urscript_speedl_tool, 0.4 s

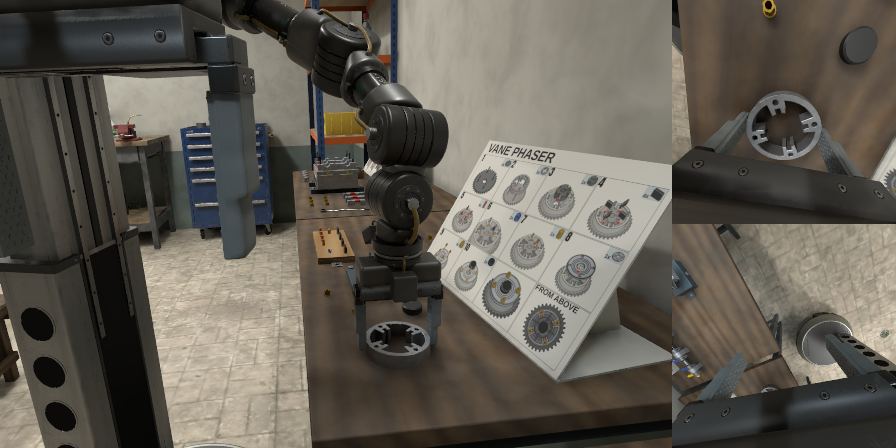R -108 56 200, 0 100 0, -99 0 10, 110. L 78 330 548, 0 100 0, 99 0 11, 93. Base. Camera 352, -1 27 96, 100 3 0

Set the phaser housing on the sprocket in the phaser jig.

speedl(in_tool([0.000, 0.000, 0.000, 0.00, 0.00, 0.00]), a=5) # right
rq_move(0) # right
speedl(in_tool([0.024, 0.003, -0.090, 0.02, 0.01, -0.02]), a=5) # left
rq_move(64) # left
set_base([0.000, 0.000, 0.000])
